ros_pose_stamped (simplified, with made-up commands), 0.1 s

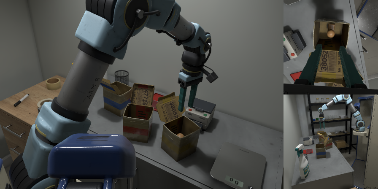R 425 -590 217, 0 0 -100, -36 93 0, 38. Camera -226 -242 696, 82 -22 -52, -24 -97 4
pose: {position: {x: 0.4250, y: -0.5898, z: 0.2172}, orientation: {x: -0.183, y: 0.983, z: 0.001, w: 0.002}}
gripper: {position: 0.0383}

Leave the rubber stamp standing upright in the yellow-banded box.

pose: {position: {x: 0.4254, y: -0.5902, z: 0.2355}, orientation: {x: -0.183, y: 0.983, z: 0.001, w: 0.002}}
gripper: {position: 0.0782}
